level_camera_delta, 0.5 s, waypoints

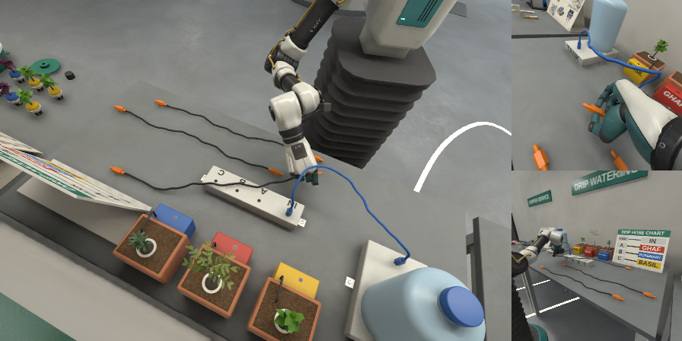R 221 618 395, 38 92 1, 17 -6 -98, 3, tips 18 33 107, 18 59 108, 7 43 64, -10 41 57, -21 40 52. Base. Camera 681, 7 83 55, 100 -9 0

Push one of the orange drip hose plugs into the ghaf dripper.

R500497501499499502497t500506497i502493496m500502498r500502499l500502498 B500500500
